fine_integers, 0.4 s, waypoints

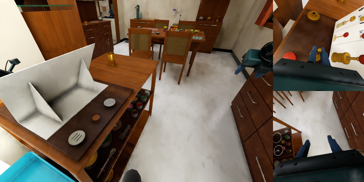R 536 -499 206, 50 -28 -82, -49 -87 0, 60. L 643 496 87, 66 -24 -71, -34 -94 0, 14. Base. Camera 116 -3 442, 79 -3 -61, -3 -100 0
53619,-49851,20597,27652,-7152,8790,5983,64256,49610,8739,27474,-4779,11326,1366,0,0,0

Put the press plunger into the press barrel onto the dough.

53617,-49850,20598,27652,-7152,8791,5983,64402,49396,10791,27520,-4720,11276,36,-6,14,-2
